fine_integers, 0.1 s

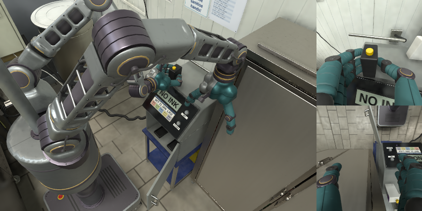R 629 -434 1297, 0 0 -100, 0 100 0, 202, tips 0 -119 232, 37 116 235, 0 116 235, -37 116 235. L 763 -38 1190, 92 21 -34, 22 -98 -1, 44, tips 0 40 231, 37 -32 234, 0 -33 234, -37 -34 234. Camera 29 -739 2083, 43 48 -77, 77 -64 3
62863,-43371,129741,2,-31395,-35,20170,0,-11904,23207,3685,11635,23472,0,11635,23472,-3685,11635,23472,76265,-3773,118993,-24580,-2670,-17146,4435,0,3978,23136,3685,-3172,23437,0,-3287,23423,-3685,-3391,23445

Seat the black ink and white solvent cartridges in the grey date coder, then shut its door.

62860,-43372,129747,2,-31407,-19,20170,0,-11900,23209,3685,11633,23473,0,11633,23473,-3685,11633,23473,75881,-3883,120083,-24576,-2671,-17166,2940,0,1881,22466,3685,-2067,23145,0,-2187,23133,-3685,-2249,23148
